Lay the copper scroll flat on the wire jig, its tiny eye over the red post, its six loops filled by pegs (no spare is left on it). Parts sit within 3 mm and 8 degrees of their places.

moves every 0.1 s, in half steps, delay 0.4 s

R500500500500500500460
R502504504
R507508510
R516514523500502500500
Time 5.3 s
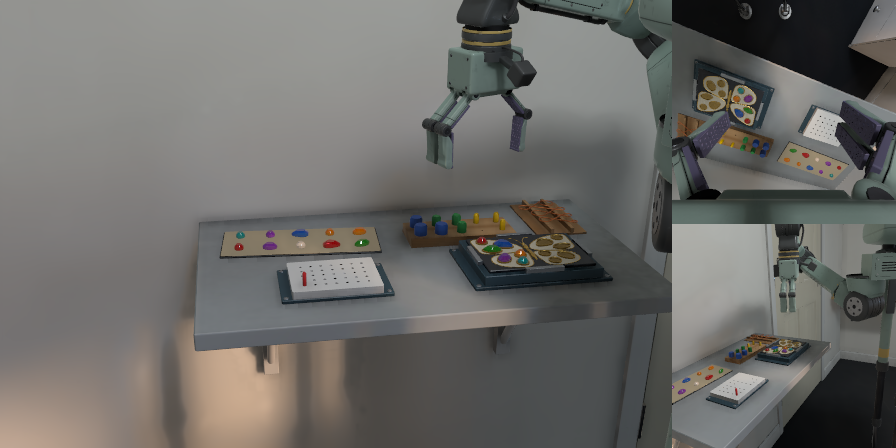C522 R547581506500600500413500451120e624545547

R525520538500506500500
R536526557500506500500
R544528571500508500500
R550530580500508500500e583530484
R555530584502508500500e590514469
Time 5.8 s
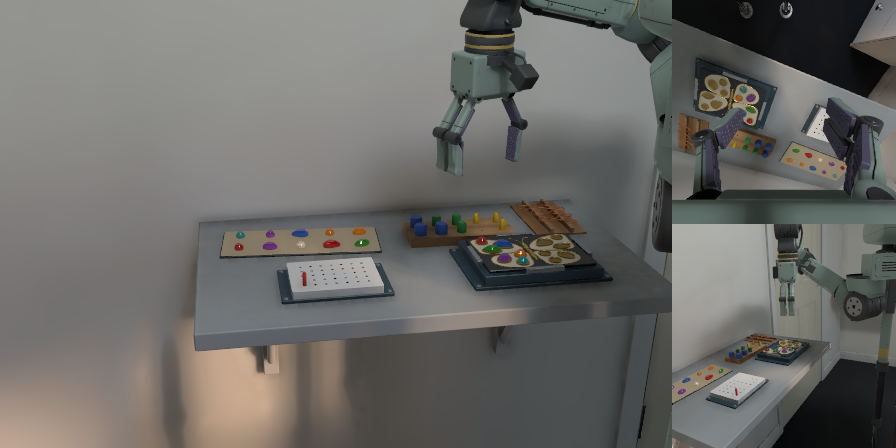C522 R549583509500600500412500452092e626547547

R557532586502508498500e587502459
R557532586502510498500e577506460
R555532588500510500500e567512463
R555532586500508500500e561504461
R555534586502508500500e552508466
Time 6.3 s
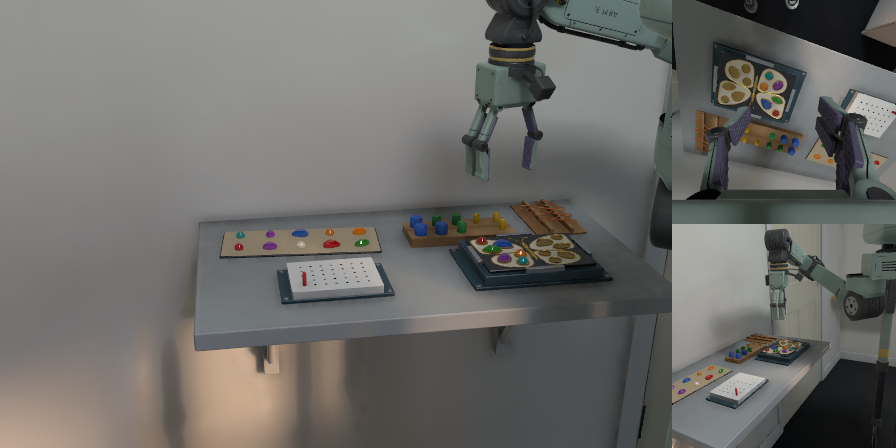C522 R561591528500600500409499458080e644556545

R555534586502510500500e542518475
R553536584502510500500
R555538586502510500500e529512480
R555540584502508500500e522498478
R552542582502508500500e519506485
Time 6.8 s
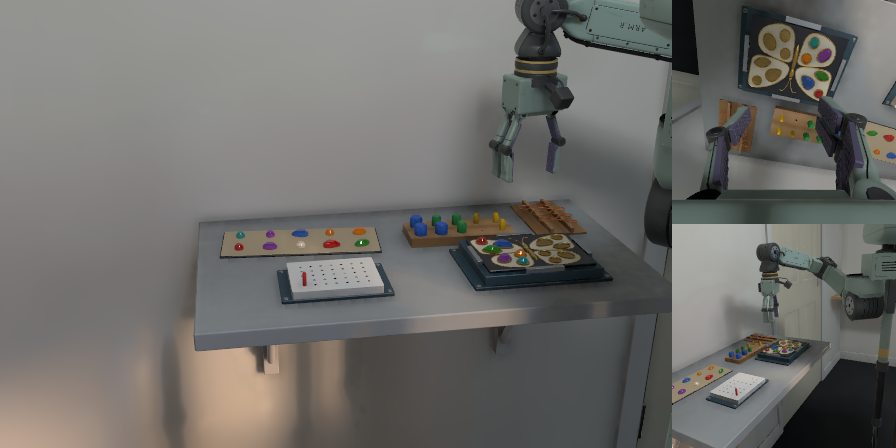C522 R576600550500600499406500466080e661558536

R548544575502508500500
R539544565502508500500
R530542552502506500500
R521538537502504500500
R512530521
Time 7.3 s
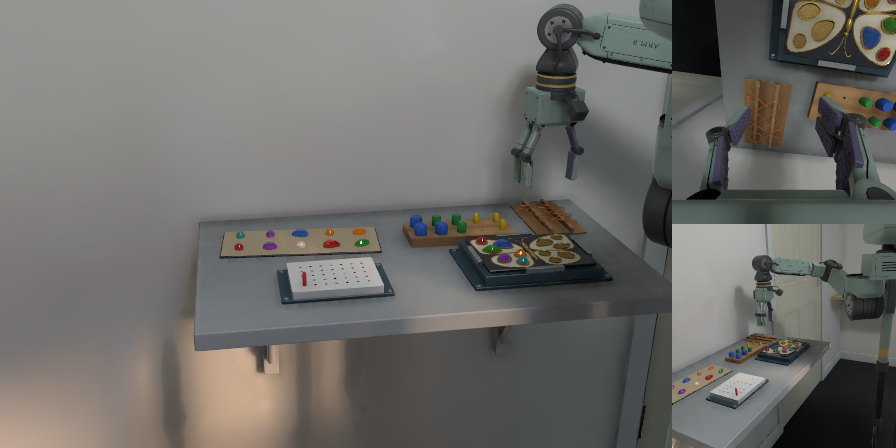C522 R589610572500600499404499473080e668562531

R505522510502502500500
R500514504
R500506502500502500500
hold
hold
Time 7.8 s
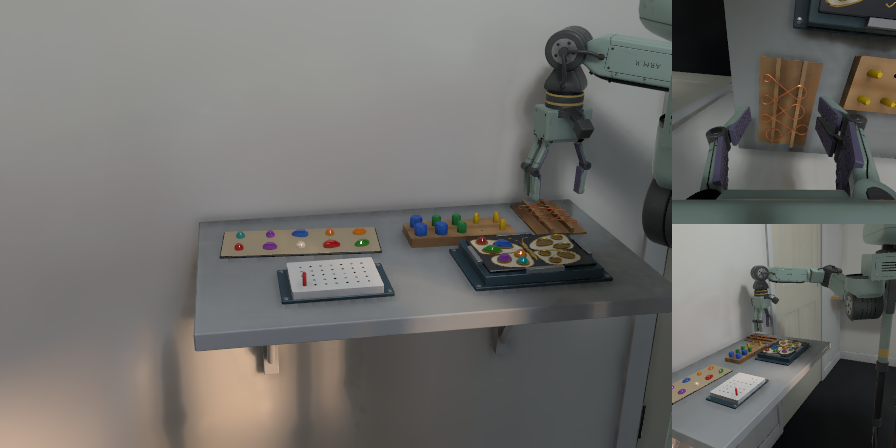C522 R596620582500600500403499477080e670568532

R500502500
R500508500
R500514498
R500520498500500498500
R498526498
R498526500
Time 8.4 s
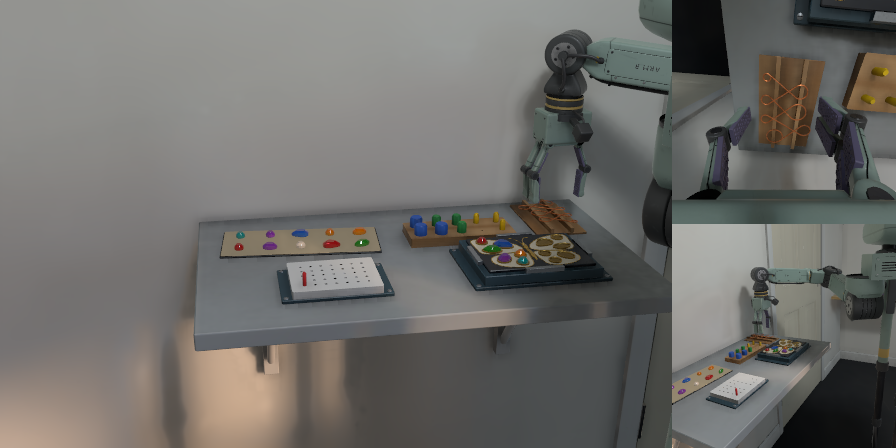C522 R596621583500600500402500478080e670569532

R500522500
R502518500
R500514500
R500510500
R500506500
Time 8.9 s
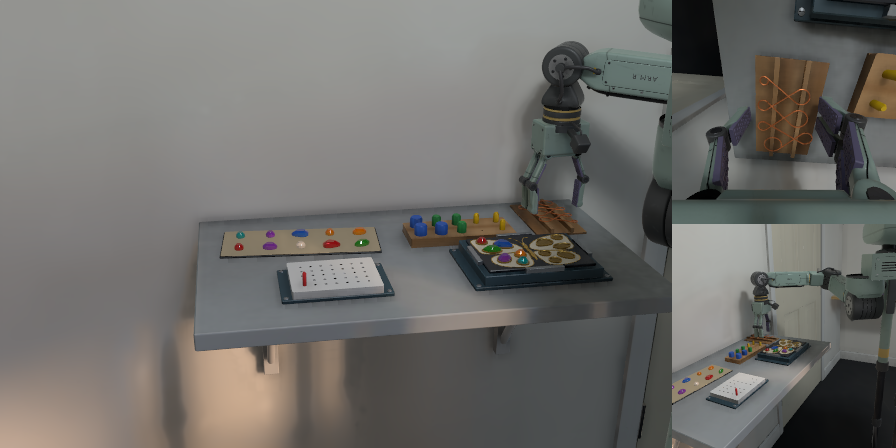C522 R596626582500600500402500478080e670571532

hold
hold
R500500500500500500485
hold
hold
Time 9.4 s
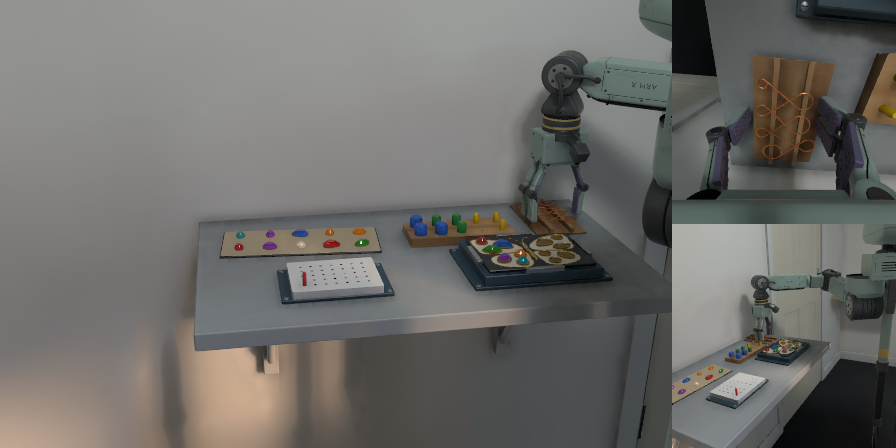C522 R596630582500600500402500478080e671573532

hold
hold
hold
R500498500500500500496
R500494500
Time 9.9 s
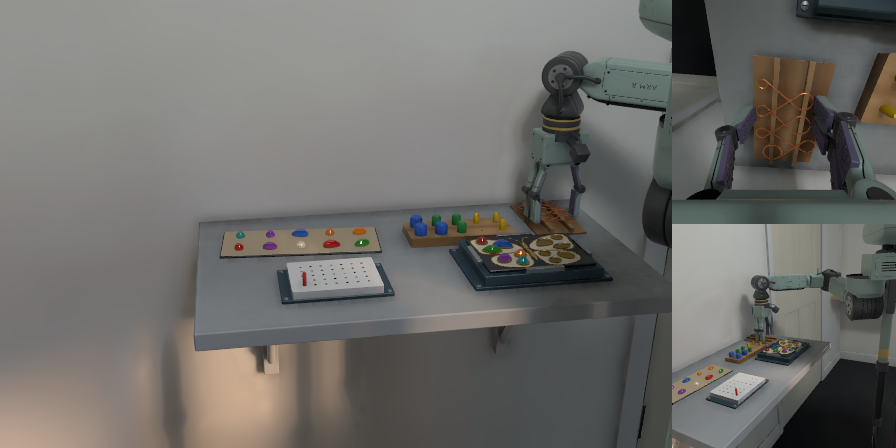C522 R596630582500600500402500478068e671573532

R500488500
R500478500
R498470498
R487466491500506500500
R473468484500514500500
R456474475500522500500
R443480466500526500500
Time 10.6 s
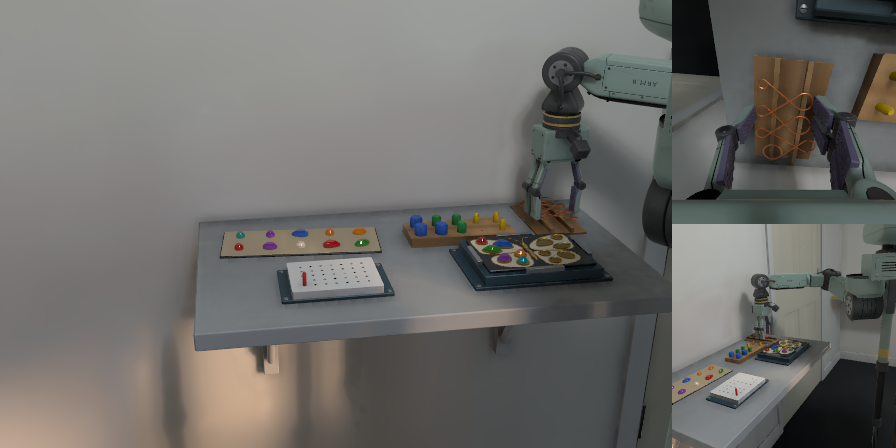C522 R596626582500600500402500478068e670571532

R433484457500530500500
R422486452500532502500
R414488446500536502500
R410490445500538502500
R409492443500538500500
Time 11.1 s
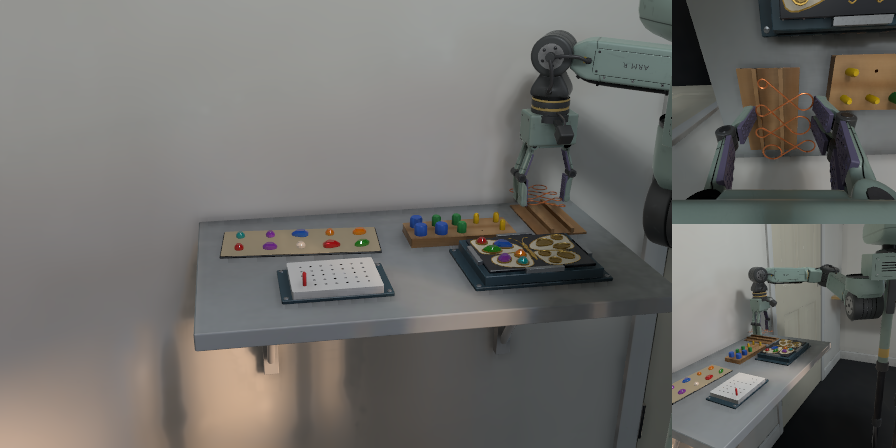C522 R586620576501600500400501494068e665565535

R409494443498540500500
R407496443498540502500
R410496445500540502500e426496534
R407498443500540502500e418500534
R410498445500538502500e416496528
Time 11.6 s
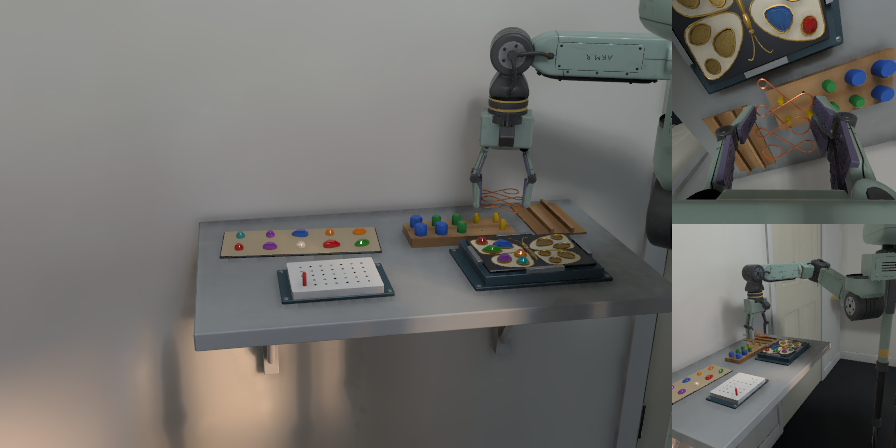C522 R564617562501600500404501527068e649557543

R407498443500540500500e408508529
R409500443500538500500e405508523
R409502443500540502500e405496513
R409502443500540502500e404488505
R410502445500540502500e400514508
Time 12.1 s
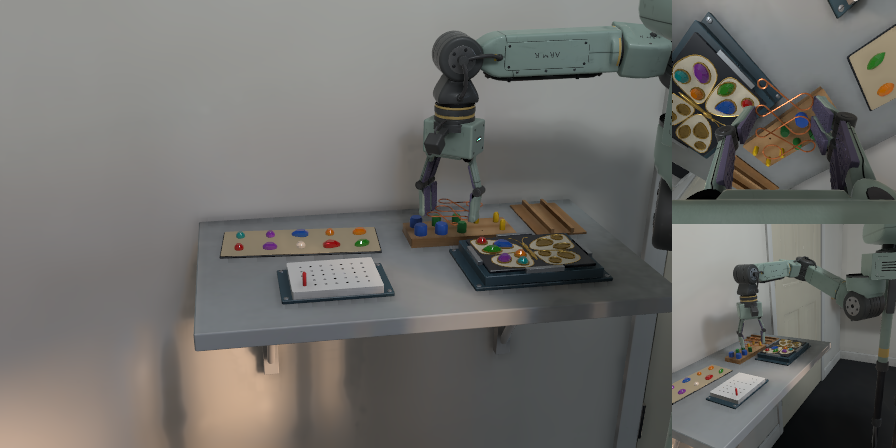C522 R540616548500600500419500558068e628556551

R410506445500538502500e400518504
R414508446500536502500e405508495
R420506450500534502500
R431508457500530502500
R439510463500526502500
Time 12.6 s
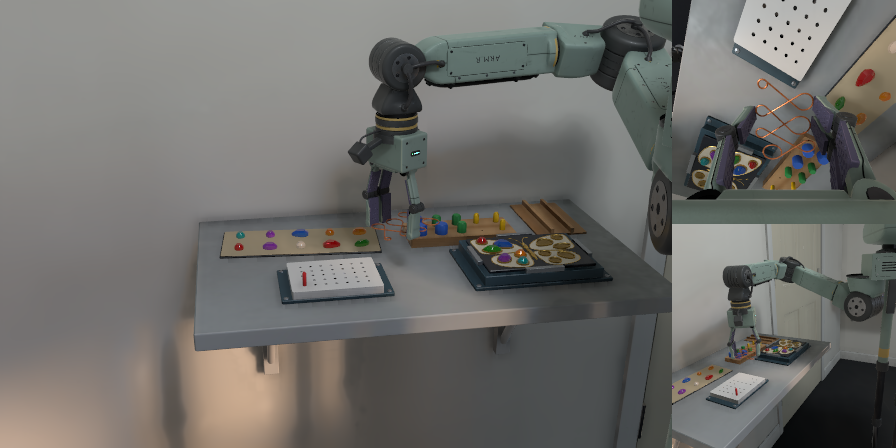C522 R519616534501600500441500581068e607556553

R452510470500522500500
R464510479500516500500
R477512486500510502500
R487512493500506502500
R496506496500504500500
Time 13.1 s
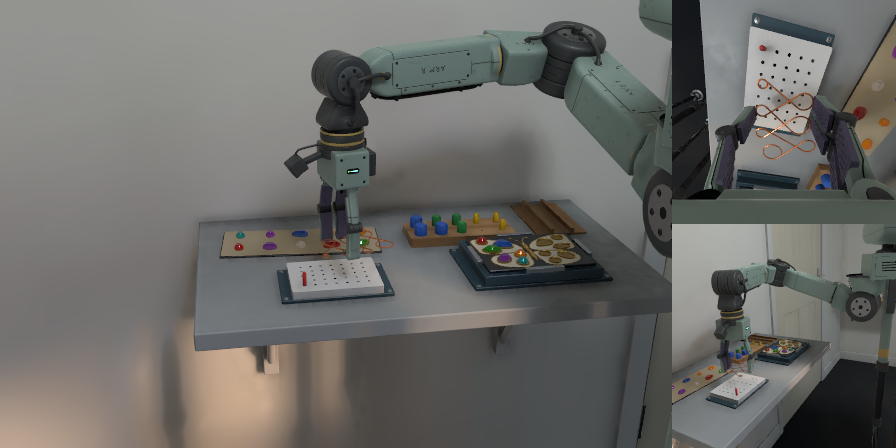C522 R498619521500600500468500595068e582557549

hold
hold
hold
R500502500
R500508502
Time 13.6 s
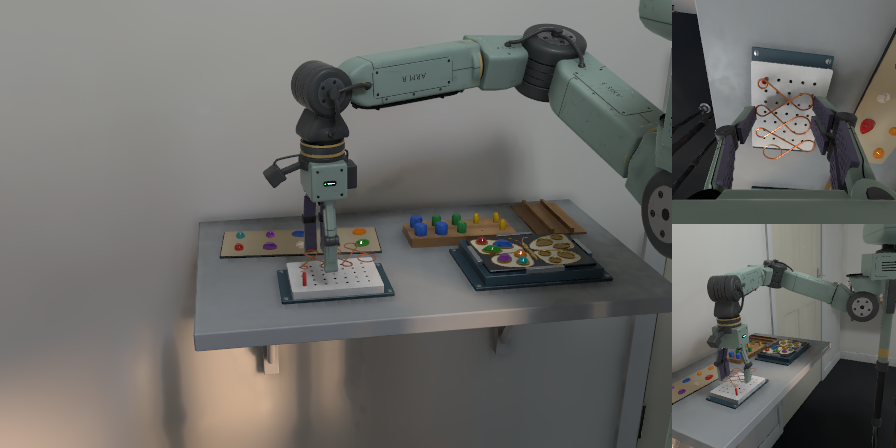C522 R494621519500600500476500597068e579557548

R500510502
R500510500
R500510500
R500510500
R500510500
R500508500
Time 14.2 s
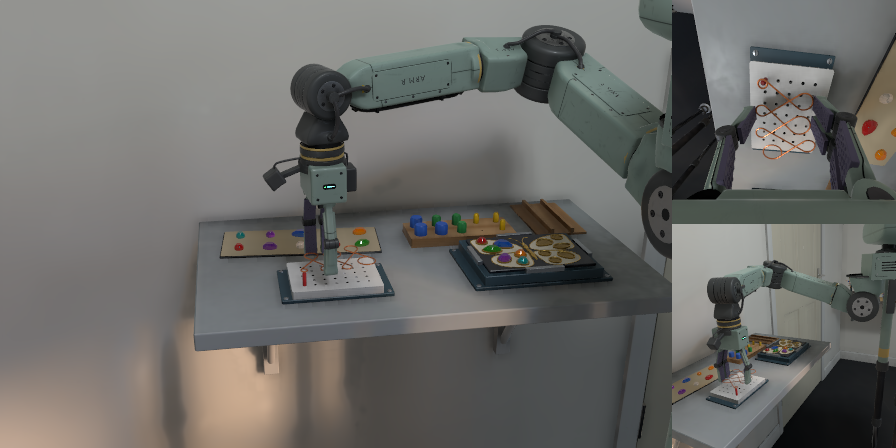C522 R494623519500600500476500597068e579558549

R500508500
R500508500
R500508500
R500510500
R500508500
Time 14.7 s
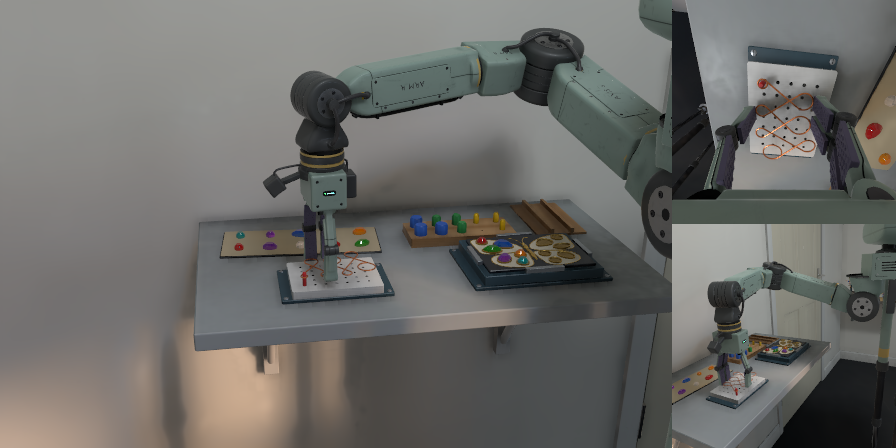C522 R494625519500600500476500597068e578559549

R500506500
R500504500
hold
hold
hold
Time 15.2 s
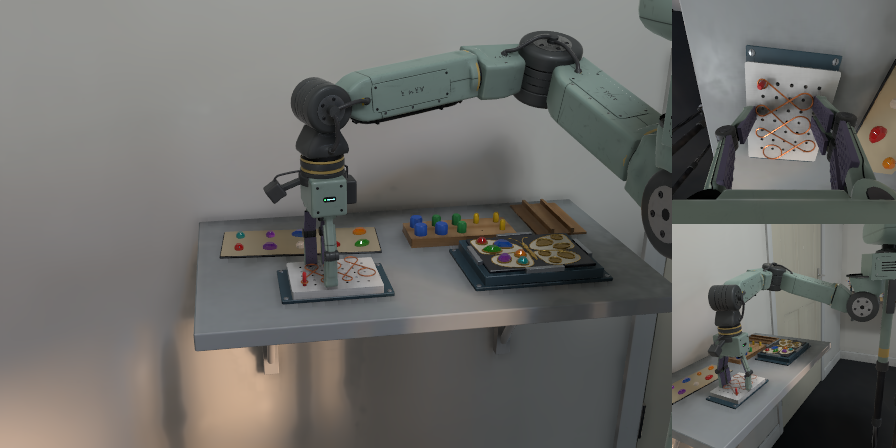C522 R494627519500600500476500597068e578560549

R500500500500500500510
R500500500500500500509
hold
hold
R500496500
R500488500
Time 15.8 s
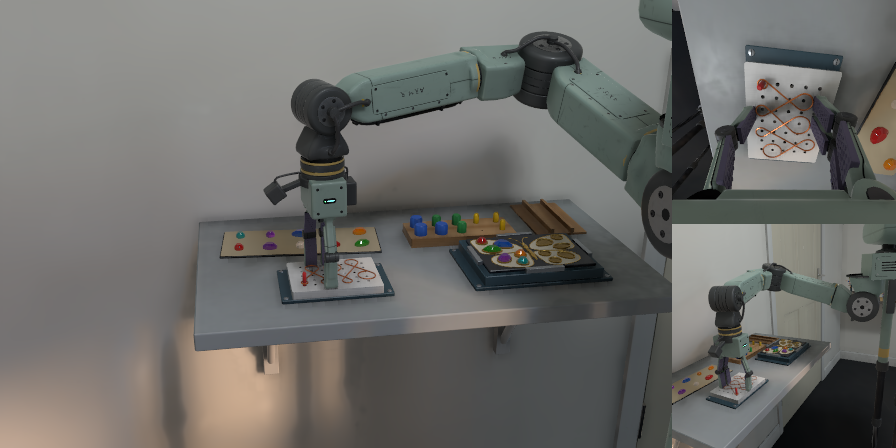C522 R494628519500600500476500597071e578560549

R502476502
R506462506
R519456515
R545462535
R566476555500502500460
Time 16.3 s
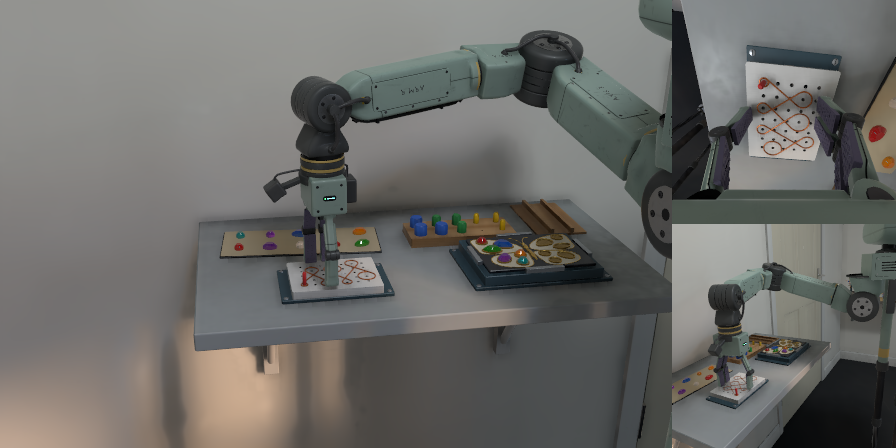C522 R494626519500600500476500597077e578560549

R579486566500502500460
R583490568500502500460
R585492568500500500460
R583496568500500498460
R586498570500500498460
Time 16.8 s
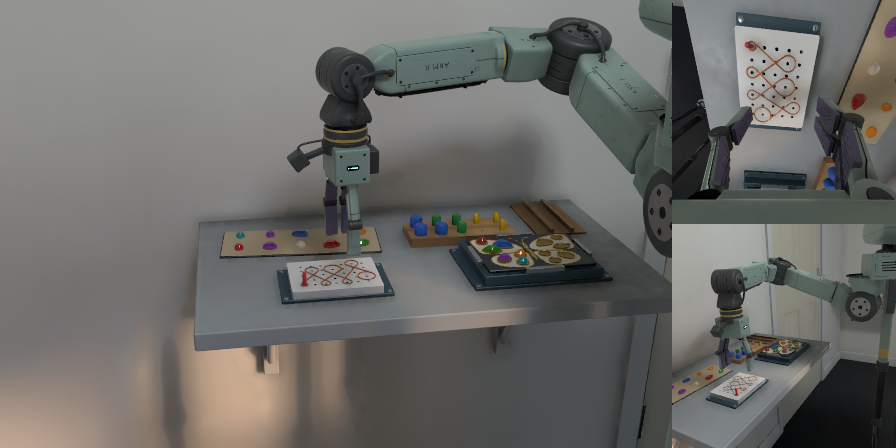C522 R504617527500600500477500597075e589556551

R584498570500502498468
R584500570
R583502568
R583504566
R581504566
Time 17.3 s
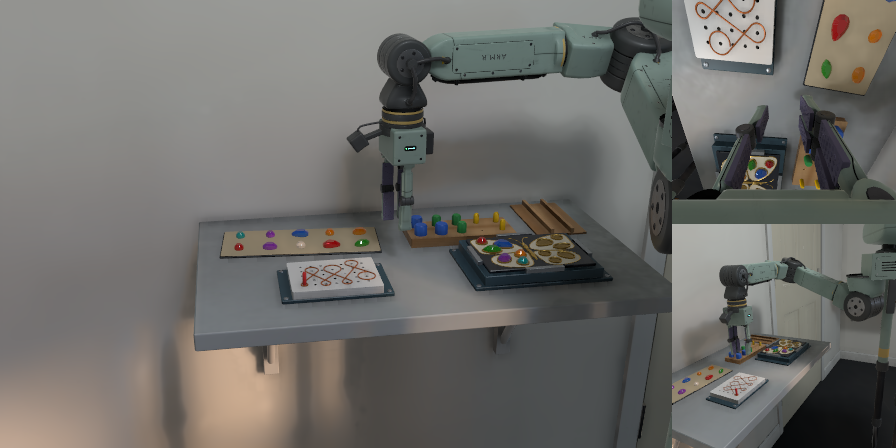C522 R526616545500600500477500597034e614556553

R577508564
R571510559500502500500
R558512546
R543512535
R528514522
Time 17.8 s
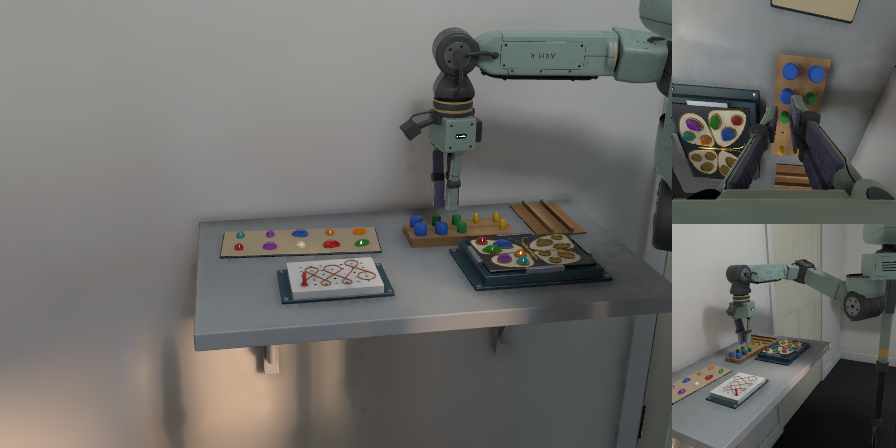C522 R547617562500600500478500597015e635559550

R513512511
R506508504
R502502502
hold
hold
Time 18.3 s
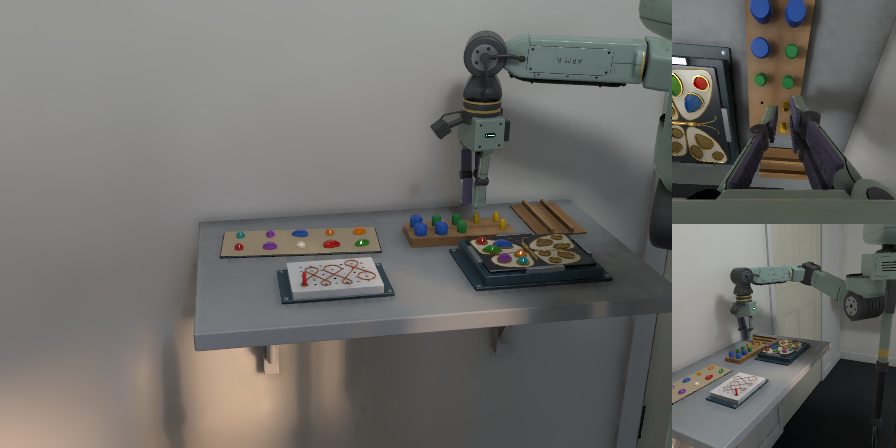C522 R559620572500600500478500598015e646563547

R498506500
R500512500
R500520500
R500524500
R500522498
R500518498
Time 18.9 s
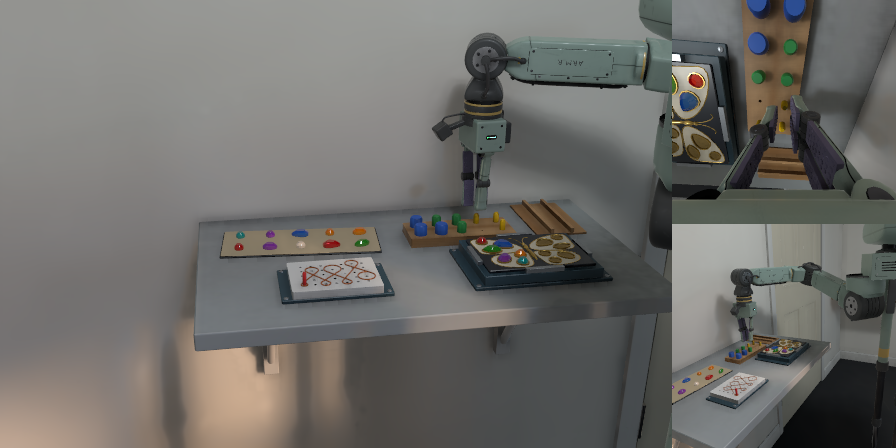C522 R559621572500600500478500598015e646563547

R500512500
R500508502
hold
R500502500
R500500500500500500492
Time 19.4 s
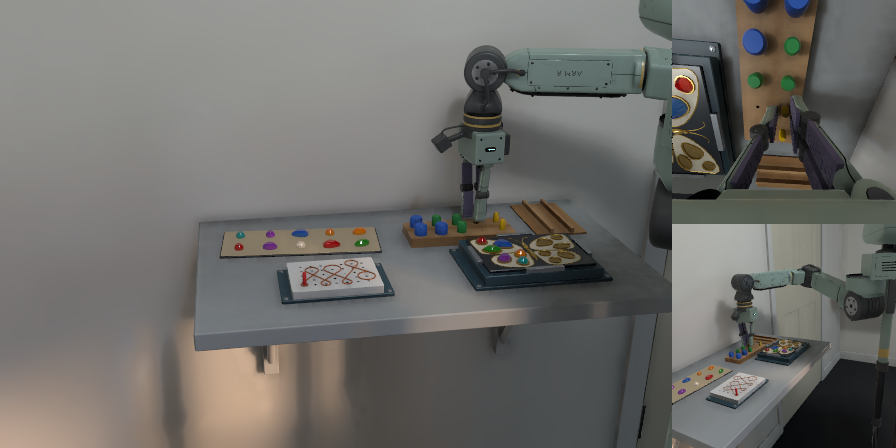C522 R559626572500600500478500598015e646566547

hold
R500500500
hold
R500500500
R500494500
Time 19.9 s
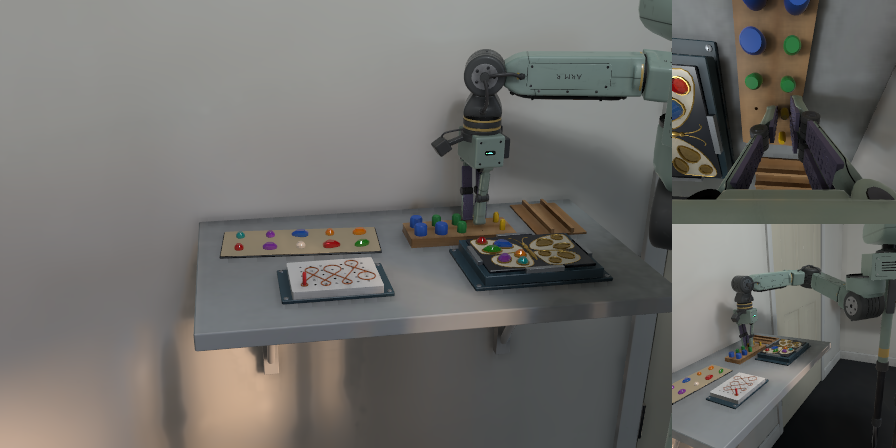C522 R559627572500600500478500598013e646566548

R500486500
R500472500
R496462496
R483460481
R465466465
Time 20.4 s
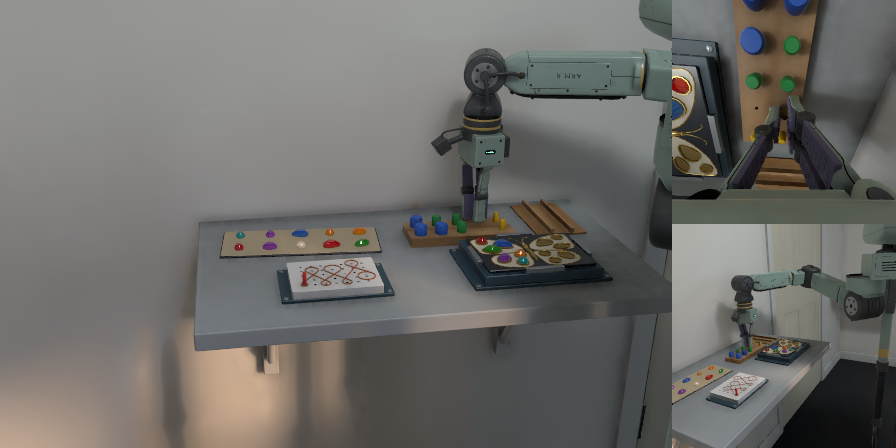C522 R559626572500600500478500598007e646566547

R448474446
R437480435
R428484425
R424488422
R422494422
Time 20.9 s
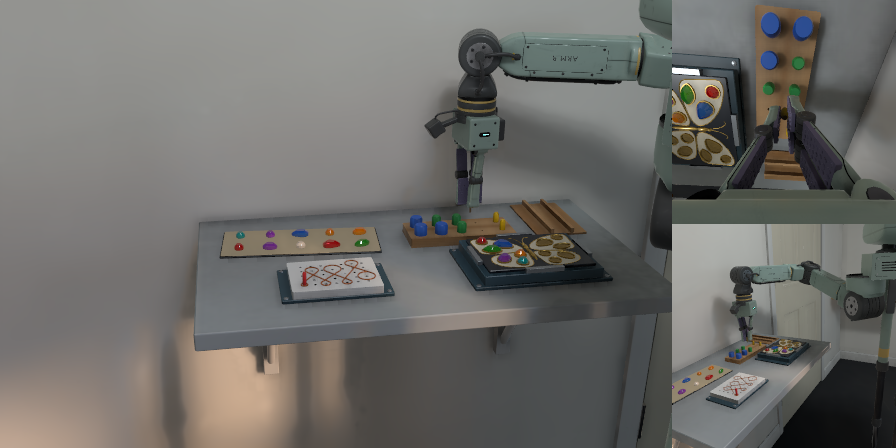C522 R555618567500600500478500598007e644561547

R422496420
R422498418
R422500418e409508513
R422504418e405526515
R424506422e406520507
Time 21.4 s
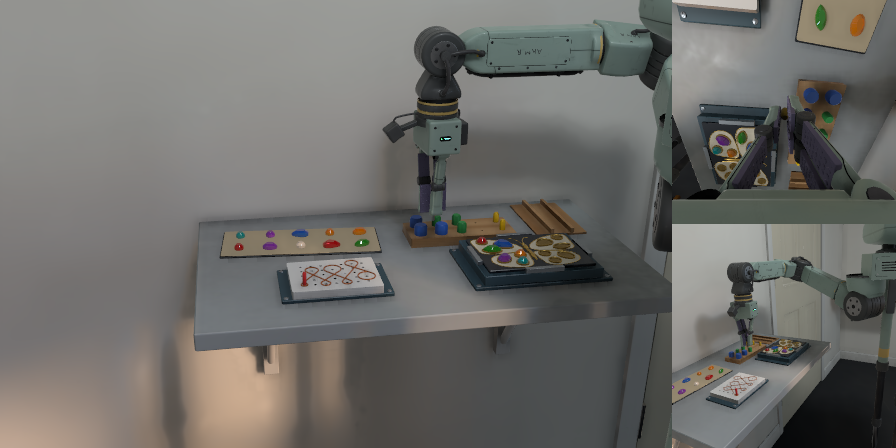C522 R536614548500600500478500598007e628556551

R426508425
R433510431
R441514438
R450518448
R465524465
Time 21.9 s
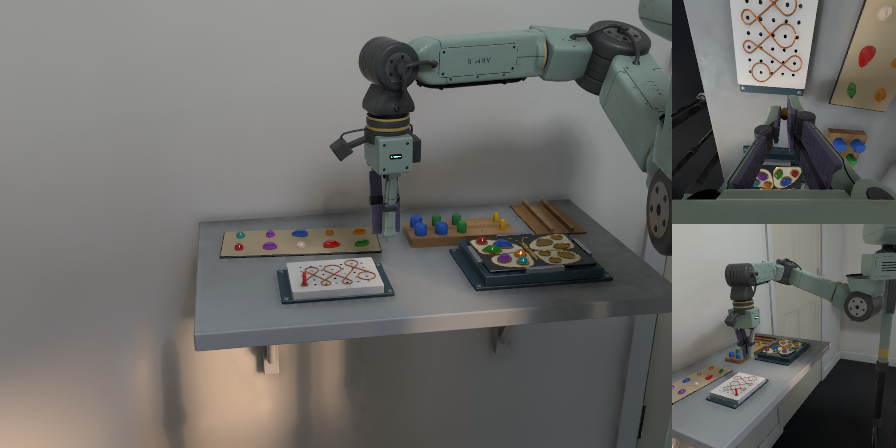C522 R516615527501600500478500598007e604557554

R478528480
R491526491
R498520496
R500510500
hold
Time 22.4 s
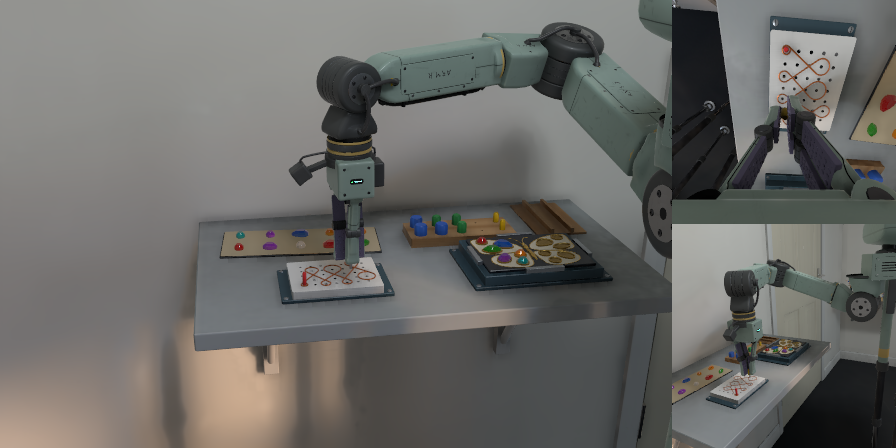C522 R503620514501600500478500598007e586557551

hold
hold
R500502500
R500504500
R500506500
R500506500
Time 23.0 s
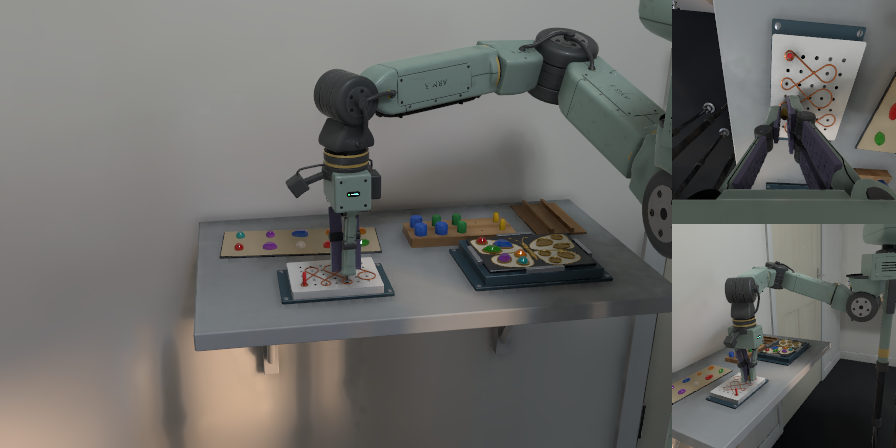C522 R502623513500600500478500598007e584559551

R500506500
R500508500
R500510500
R500510500
R500508500
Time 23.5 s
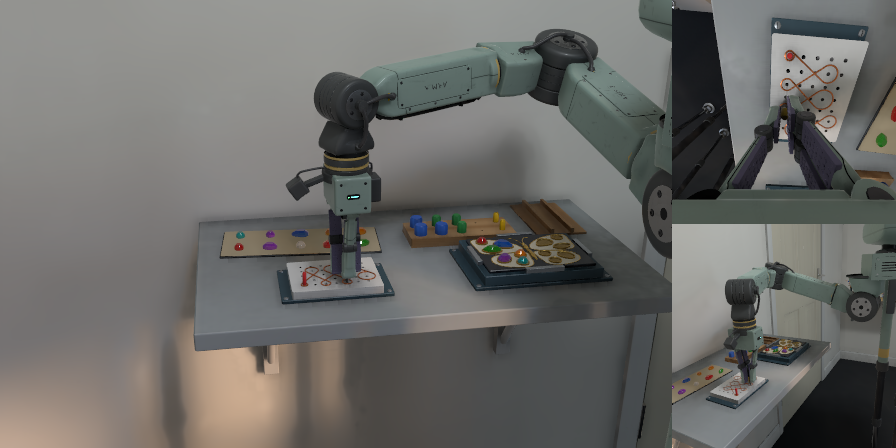C522 R502624513500600500478500598007e584560551

hold
R500502500
R500502500
hold
hold
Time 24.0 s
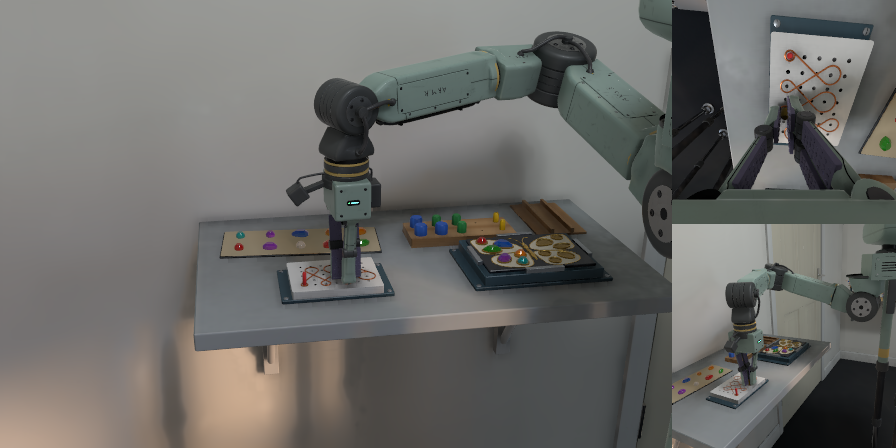C522 R502626513500600500478500598007e584561551

R500502500500500500514
hold
hold
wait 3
R500494500
R500484500
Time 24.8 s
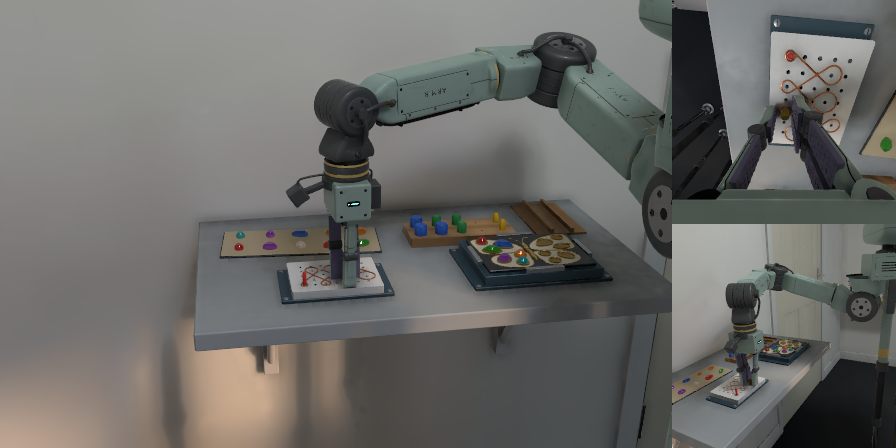C522 R502627513500600500478500598021e584561551

R506472506
R517460517
R535460535
R558472556
R576484574
R582490582
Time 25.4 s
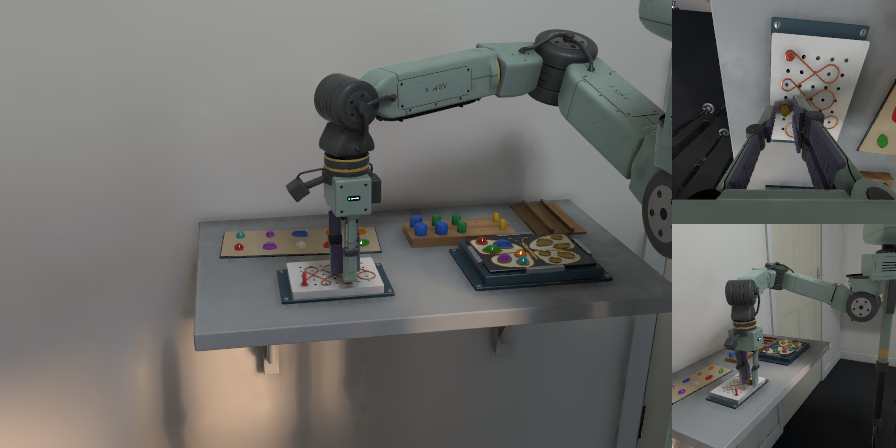C522 R502624513500600500478500598021e585559551

R582494582
R580498580
R583500584
R583504584
R578506580
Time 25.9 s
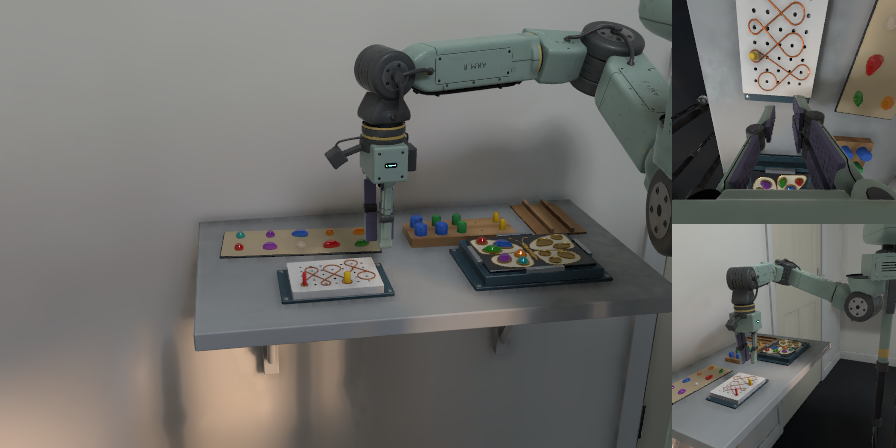C522 R518617528499600500478500598021e605558554

R576508574
R567510567
R556512556
R539514539
R524514522
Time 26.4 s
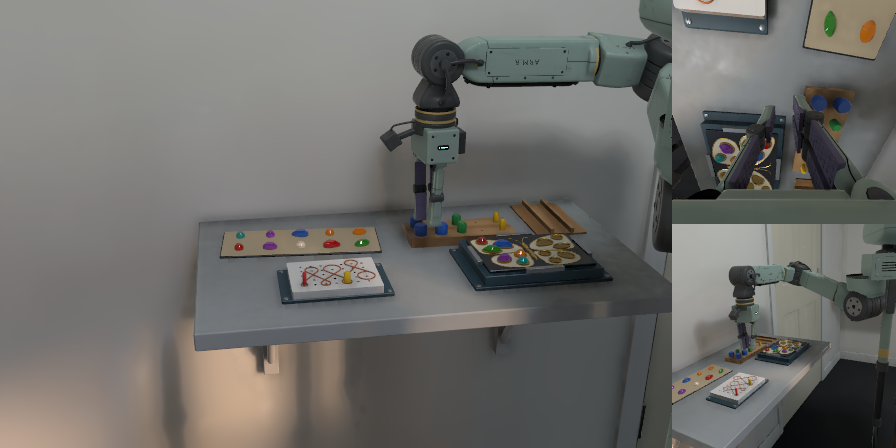C522 R538617549499600500478500598021e629561552

R511512511
R504506504
hold
R500498500500498500500
hold
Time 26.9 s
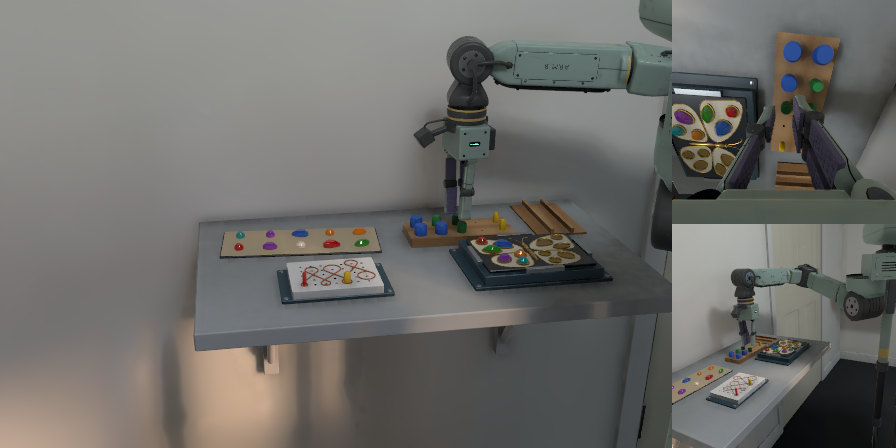C522 R551620562500600500478500598021e641565550

hold
hold
R500506500e500508502
R500512500e496514504
R500518500
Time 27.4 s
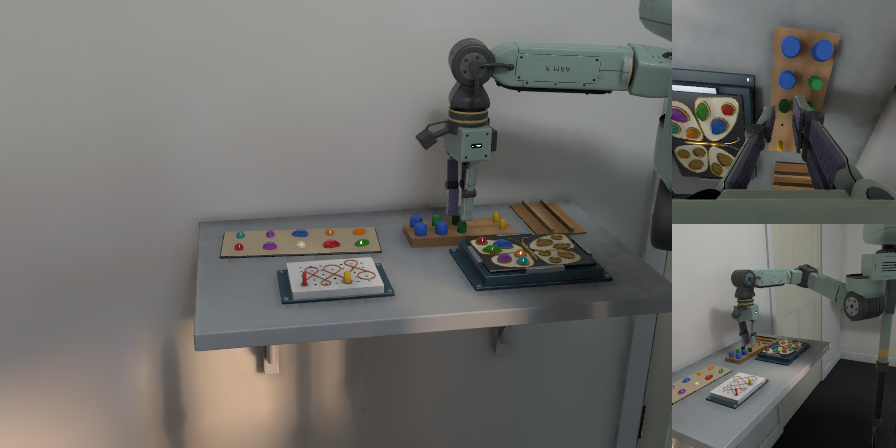C522 R552621562500600500477500597021e641565550

R500520500
R500520500
R500516500
R500512500
hold
R500502500
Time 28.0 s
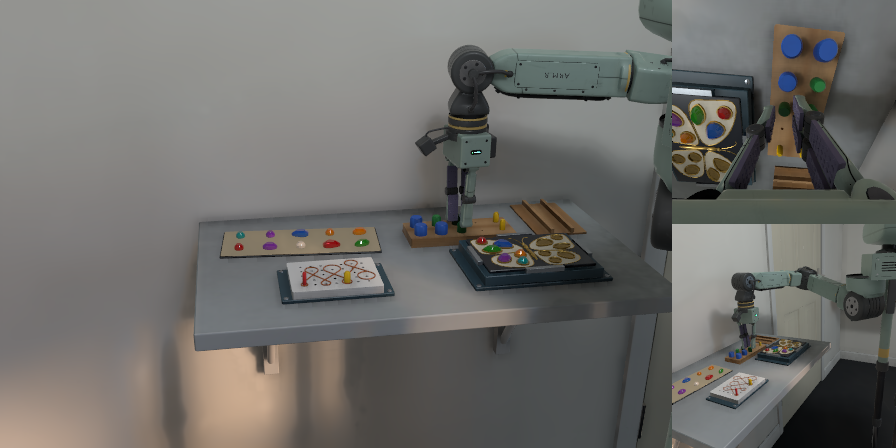C522 R552625562500600500477500597021e641568550

R500500500500500500488
hold
hold
hold
hold
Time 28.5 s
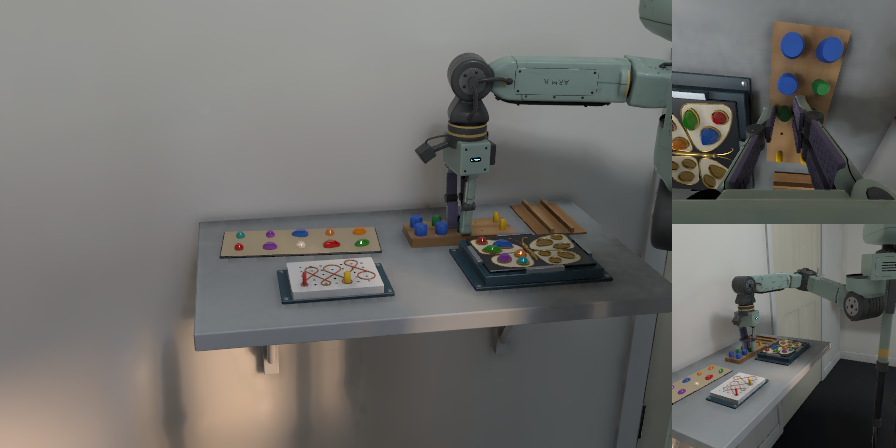C522 R552627562500600500477500597021e641569550

hold
R500500500500500500495
R500494500
R500486500
R500474500
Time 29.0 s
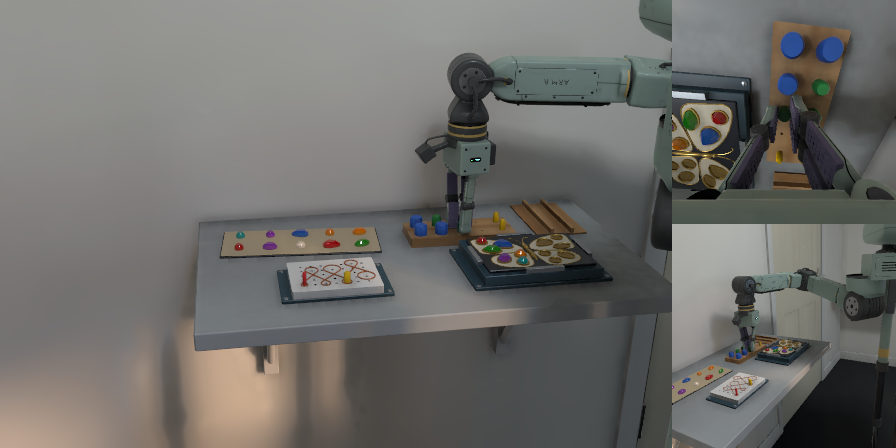C522 R552627562500600500477500597014e641569550

R496464496
R481462485
R460466473
R439474459500498500500
R428482451500496500500
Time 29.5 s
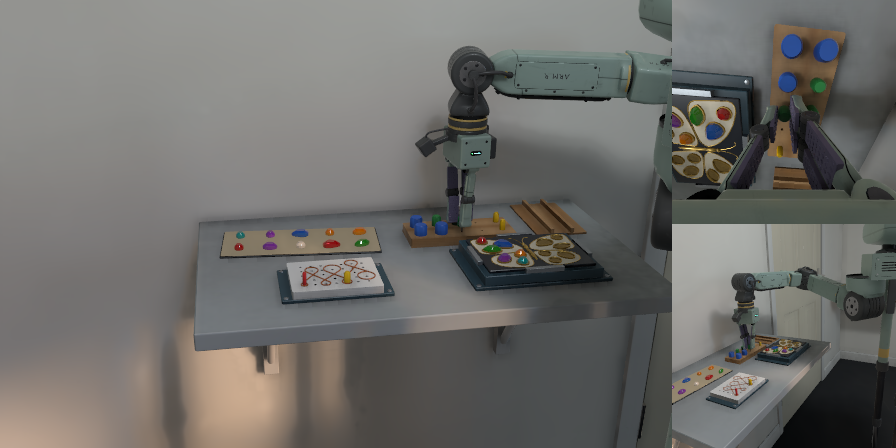C522 R552623562500600500477500597014e641568550

R418488444500496500500
R411492439500496500500
R407496437500496500500
R407500437500496502500
R413506442500496502500
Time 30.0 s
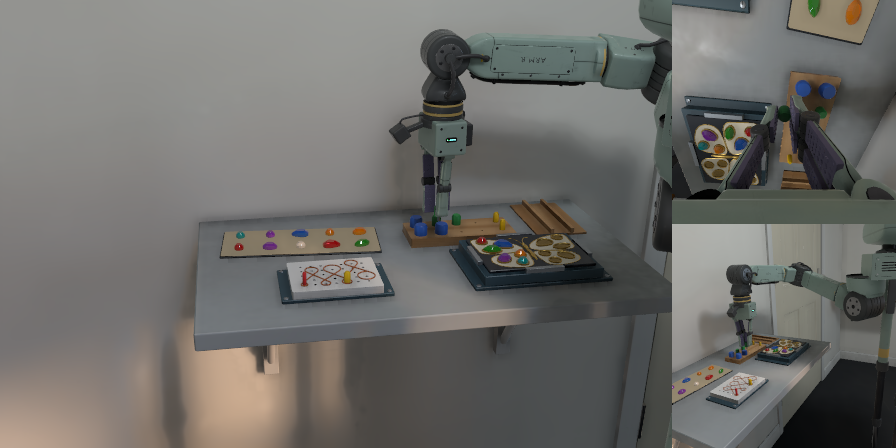C522 R538616553500600500476500597014e630562552

R420508446
R432512451500498502500
R443516460500498502500
R460524473
R477528486500498500500
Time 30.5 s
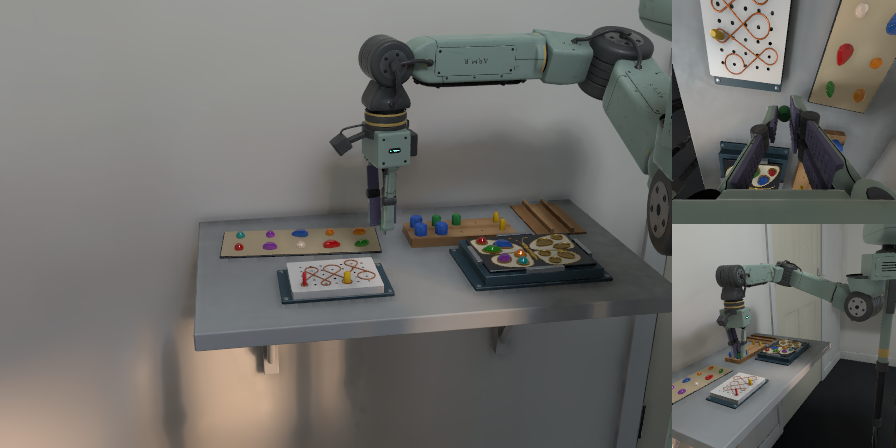C522 R515616537500600500472500596014e606559554

R489526493
R498518496
R500510500
hold
hold
